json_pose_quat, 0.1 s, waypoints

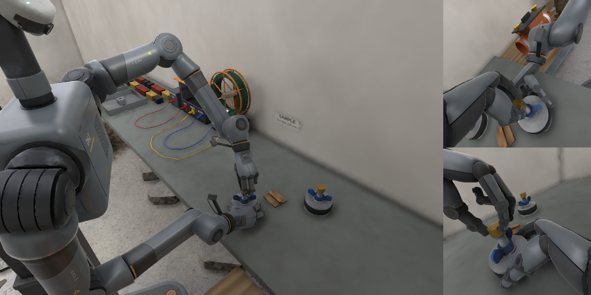R 513 12 879, 30 78 -55, 94 -35 1, 89, tips 17 -8 123, 28 96 125, 6 98 125, -14 43 56. L 516 30 958, 0 0 -100, -3 100 0, 20, tips 17 -29 123, 25 -65 125, 6 -66 124, -13 -42 57. Base. Camera 286 -588 1595, 21 80 -57, 96 -29 -6
{"right": {"position": [0.513, 0.012, 0.879], "rotation": [0.266, -0.724, -0.502, -0.391], "gripper": 0.089, "thumb": [0.017, -0.008, 0.123], "index": [0.028, 0.096, 0.125], "middle": [0.006, 0.098, 0.125], "ring": [-0.014, 0.043, 0.056]}, "left": {"position": [0.516, 0.030, 0.958], "rotation": [0.000, -0.013, 1.000, 0.002], "gripper": 0.020, "thumb": [0.017, -0.029, 0.123], "index": [0.025, -0.065, 0.125], "middle": [0.006, -0.066, 0.124], "ring": [-0.013, -0.042, 0.057]}, "base": [0.000, 0.000, 0.000]}

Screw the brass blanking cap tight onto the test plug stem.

{"right": {"position": [0.514, 0.012, 0.878], "rotation": [0.269, -0.727, -0.501, -0.385], "gripper": 0.075, "thumb": [0.020, 0.021, 0.127], "index": [0.028, 0.079, 0.126], "middle": [0.004, 0.083, 0.125], "ring": [-0.013, 0.042, 0.056]}, "left": {"position": [0.519, 0.029, 0.958], "rotation": [0.000, 0.424, 0.906, 0.002], "gripper": 0.006, "thumb": [0.020, -0.053, 0.114], "index": [0.024, -0.052, 0.121], "middle": [0.006, -0.054, 0.119], "ring": [-0.013, -0.041, 0.057]}, "base": [0.000, 0.000, -0.001]}
